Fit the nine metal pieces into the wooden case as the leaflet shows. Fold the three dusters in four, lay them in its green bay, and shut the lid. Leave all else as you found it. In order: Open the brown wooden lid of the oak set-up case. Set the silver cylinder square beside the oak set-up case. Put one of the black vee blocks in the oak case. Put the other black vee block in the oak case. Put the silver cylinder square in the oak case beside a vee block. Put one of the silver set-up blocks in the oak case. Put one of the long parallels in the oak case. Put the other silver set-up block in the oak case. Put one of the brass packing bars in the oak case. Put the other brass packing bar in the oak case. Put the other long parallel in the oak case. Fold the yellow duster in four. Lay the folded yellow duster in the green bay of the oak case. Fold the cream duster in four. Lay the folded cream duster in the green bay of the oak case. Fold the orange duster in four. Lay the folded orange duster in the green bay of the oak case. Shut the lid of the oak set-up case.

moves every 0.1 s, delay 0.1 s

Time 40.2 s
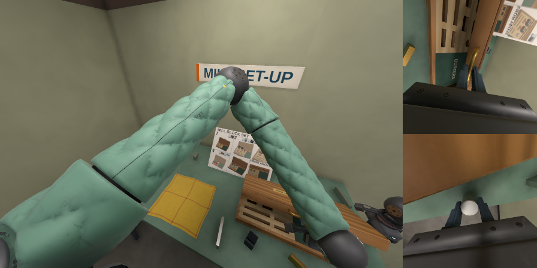C532 R686682320500600500542499591036e688584200 L599641320529571564530430565010e519525361 E522532

hold
hold
R499498500500500501515
R499498500499499501525
hold
R498498499500500500500
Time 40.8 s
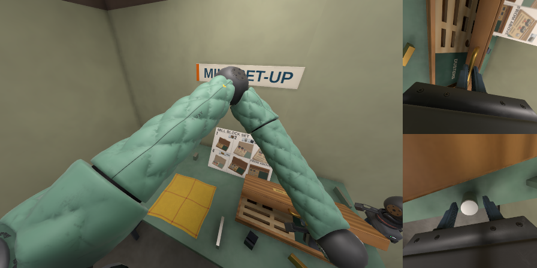C532 R686682320499600500542501591061e688584200 L599641320529571564530430565010e519525362 E522532

hold
hold
hold
R499492500
R499485500500500499506
R499475500
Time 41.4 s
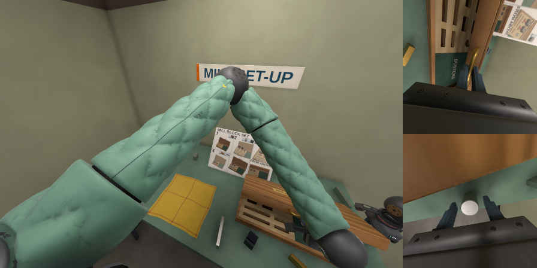C532 R686681320499600500542500591061e688584200 L599641320529571564529430565010e519525362 E522532

R499469501500500500510
R501466511500501500500
R504467523500502500500
R506475535500503500500
R508483541500504500503
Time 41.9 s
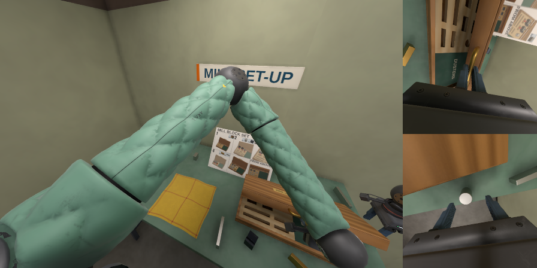C532 R687667325500600500543500590071e688581202 L599641320529571564530430565010e519525362 E522532

R508488543500504499500
R509488544500504499500e496510547
R506488543500504499500
R503487544500504500500
R493491542500504500500
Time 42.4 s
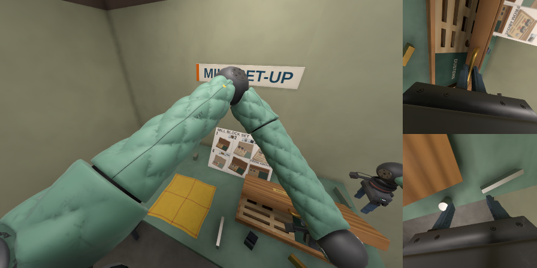C532 R692661347500600500549500587074e687586221 L599641320529571564529430565010e519525361 E522532

R484493540501504499500
R473495536501504499500
R467496530500504499500
R462499527500503500500e489509536
R460500527500503500500e488509535
